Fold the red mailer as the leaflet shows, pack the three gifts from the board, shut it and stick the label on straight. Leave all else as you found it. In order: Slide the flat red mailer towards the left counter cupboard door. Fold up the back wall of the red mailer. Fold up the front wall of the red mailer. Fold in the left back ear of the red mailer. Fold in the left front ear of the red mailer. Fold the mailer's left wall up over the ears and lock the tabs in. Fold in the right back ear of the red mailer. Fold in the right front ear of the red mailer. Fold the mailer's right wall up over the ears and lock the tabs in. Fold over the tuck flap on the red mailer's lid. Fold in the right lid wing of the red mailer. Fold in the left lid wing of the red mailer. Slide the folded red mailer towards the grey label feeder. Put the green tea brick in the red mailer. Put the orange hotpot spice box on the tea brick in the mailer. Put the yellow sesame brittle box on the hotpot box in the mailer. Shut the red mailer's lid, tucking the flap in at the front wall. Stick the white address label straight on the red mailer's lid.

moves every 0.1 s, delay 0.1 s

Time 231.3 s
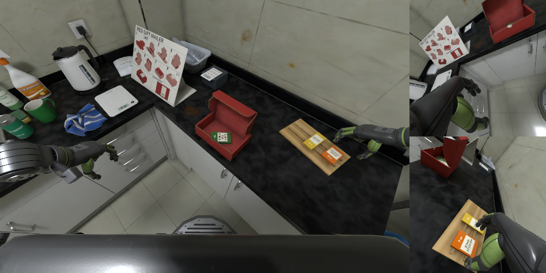C555 R637629326500600500448500585074t515502624i524592625m507591625r490540566l479539559e632553240 L416622302497600492466491406057t515489624i524417625m506417625r490460566l479461560e368526238 E500555

hold
hold
hold
R498498499
hold
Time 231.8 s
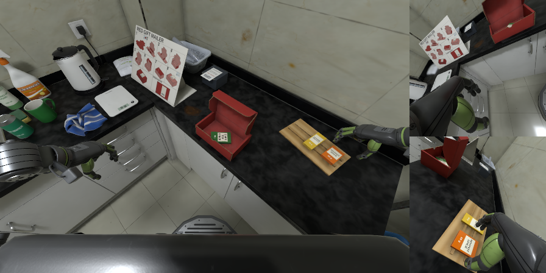C555 R637629326500600500448500585074t515502624i524592625m507591625r490540566l479539559e632552240 L416622302497600492466491406057t515489624i524417625m506417625r490460566l479461560e368526238 E500555

hold
hold
R500508502
R501518504
R501522506500499500500
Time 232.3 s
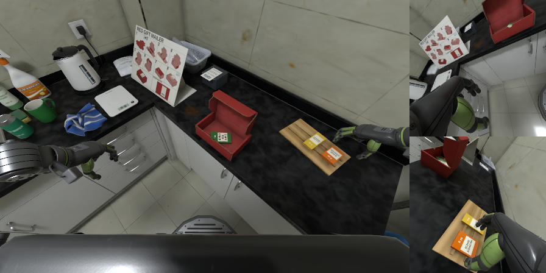C555 R637631327500600500448500585074t515502624i524592625m507591625r490540566l479539559e632553243 L416622302497600492466491406057t515489624i524417625m506417625r490460566l479461560e368526238 E500555

R501521506
R500521504
R500521502
R500521501
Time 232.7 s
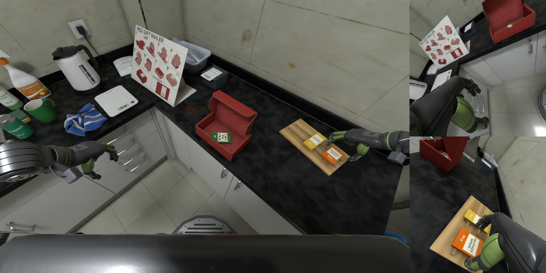C555 R637641329500600500447500585074t515502624i524592625m507591625r490540566l479539559e631557249 L416622302497600492466491406057t515489624i524417625m506417625r490460566l479461560e368526238 E500555

R500519500
R500512499
hold
hold
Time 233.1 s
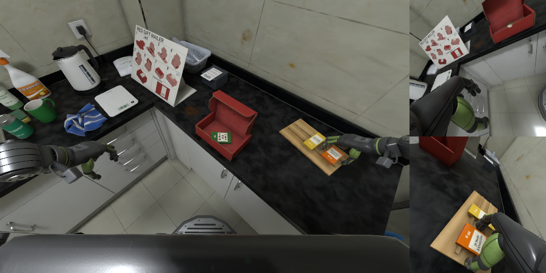C555 R638648329500600500447500585074t515502624i524592625m507591625r490540566l479539559e630559251 L416622302497600492466491406057t515489624i524417625m506417625r490460566l479461560e368526238 E500555

Rt500507500i500493500m500494500
Rt500513500i500487500m500488500
Rt500513500i500487500m500488500
Rt500502500i500499500m500499500
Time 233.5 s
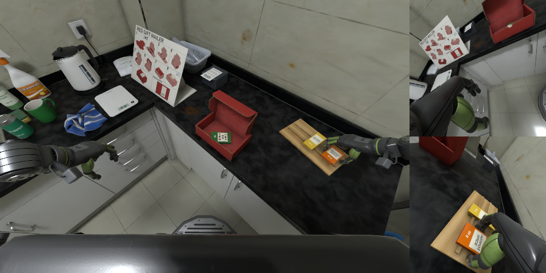C555 R638648329500600500447500585053t515513624i524580625m506581625r490540566l479539559e630559251 L416622302497600492466491406057t515489624i524417625m506417625r490460566l479461560e368526238 E500555

Rt500507500i499497500m500498500r500500499l500500499
Rt501515499i499494500m500494499r500500497l500500497
Rt501520497i499490499m500490498l501500497
Ri499490499r500500497
Rt501520497i499488499m499489498r500500497l501501498
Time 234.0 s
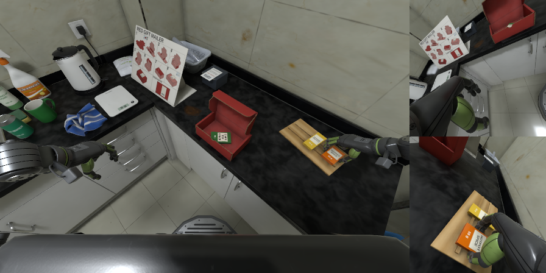C555 R638648329500600500447500585049t515516624i523580625m507580625r490540563l479539556e630559251 L416622302497600492466491406057t515489624i524417625m506417625r490460566l479461560e368526238 E500555

Rl501500498
Rr500500497l500500498
R499497500t501520496l500500498
R499487500r500501497l500500498
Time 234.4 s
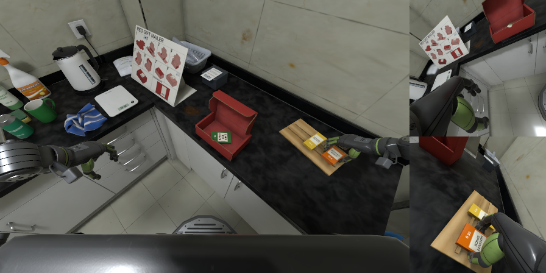C555 R638648329500600500447500585049t515515625i523579626m506579625r490540559l479540554e630559251 L416622302497600492466491406057t515489624i524417625m506417625r490460566l479461560e368526238 E500555

R498474499
R493464494l500501498
R486460489
R478467489501502500500r499501499
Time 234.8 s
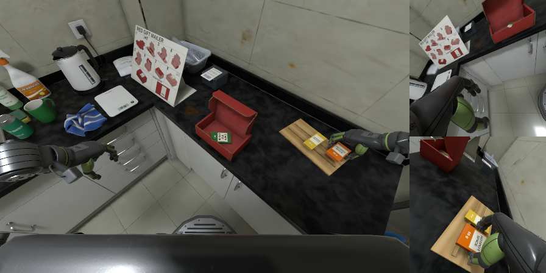C555 R635635327500600500447500585049t515515624i523579626m506579625r490541557l479541552e632554243 L416622302497600492466491406057t515489624i524417625m506417625r490460566l479461560e368526238 E500555

R470479492501503500500
R460490494500505500500
R453497495500507500500r500502499l500501500
R449500495501507500500
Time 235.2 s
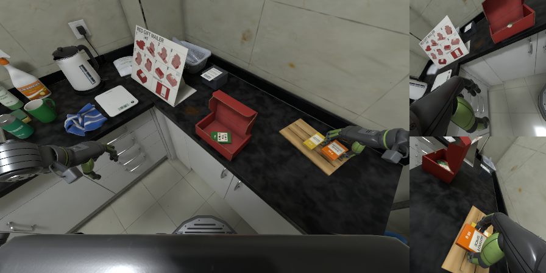C555 R619630324501600501453500588049t515515624i523579626m506579625r490542556l478541551e632550235 L416622302497600492466491406057t515489624i524417625m506417625r490460566l479461560e368526238 E500555

R448500495501507500500
R447499495501507501500
R447499495501507501500
R448500496500507500500
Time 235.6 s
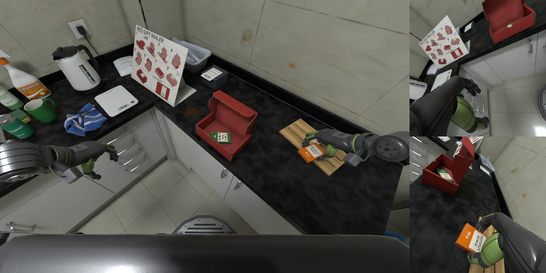C555 R597630322501600503462498593049t515515624i523579626m506579625r490543556l478542551e632550235 L416622302497600492466491406057t515489624i524417625m506417625r490460566l479461560e368526238 E500555

R448500496500508499500
R449500496501508499500
R450500496502508500500
R450500496501508500500e495514538
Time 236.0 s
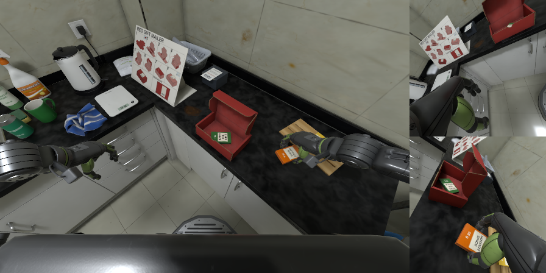C555 R574630321502600504473497596049t515515624i523579626m506579625r490543556l478542551e632555245 L416622302497600492466491406057t515489624i524417625m506417625r490460566l479461560e368526238 E500555

R449499496501507500500
R450499497501507499500
R449501496501508499500
R450500498501508499500
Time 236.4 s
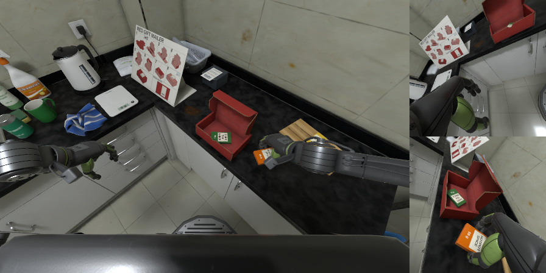C555 R552630319504600506484495599049t515515624i523579626m506579625r490543556l478542551e625565267 L416622302497600492466491406057t515489624i524417625m506417625r490460566l479461560e368526238 E500555

R451499502501507499500e461526557
R452499510501507499500
R453499517501508499500
R456499523501508499500
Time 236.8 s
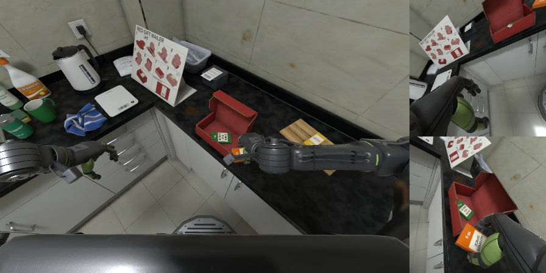C555 R531630323505600507496493600049t515515624i523579626m506579625r490543556l478542551e607576289 L416622302497600492466491406057t515489624i524417625m506417625r490460566l479461560e368526238 E500555

R459498528501507499500e451510535
R460497530501507500500e452505530
R464497529501506500500e456503524
R478498518501504500500
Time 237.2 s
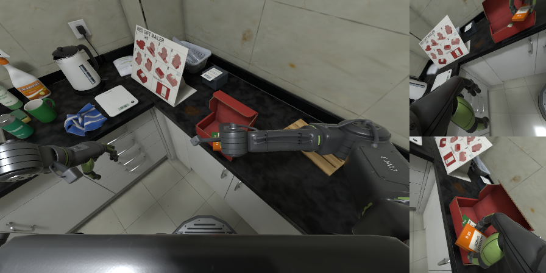C555 R513630336507600507506493600049t515515624i523579626m506579625r490543556l478542551e586579303 L416622302497600492466491406057t515489624i524417625m506417625r490460566l479461560e369526238 E500555

hold
hold
hold
R501499499
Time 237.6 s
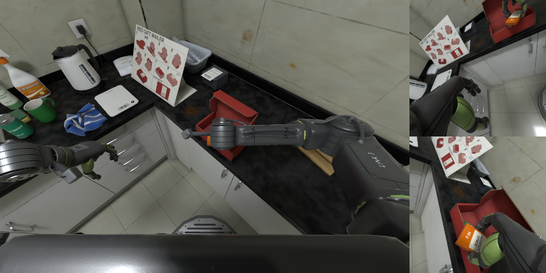C555 R511629338507599507508492599049t515515624i523579626m506579625r490543556l478542551e584579304 L416622302497600492466491406057t515489624i524417625m506417625r490460566l479461560e368526238 E500555

hold
R501499499
R502500499
hold
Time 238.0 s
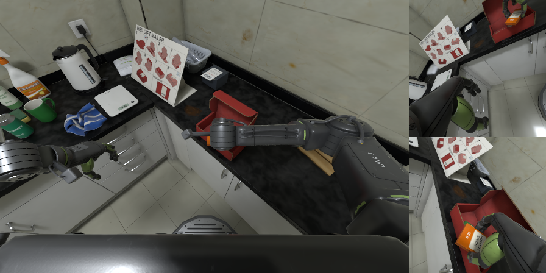C555 R511629338507599508507492599049t515515624i523579626m506579625r490543556l478542551e584579303 L416622302497600492466491406057t515489624i524417625m506417625r490460566l479461560e369526238 E500555

hold
hold
R502498511504504497500
R504498523508508495500
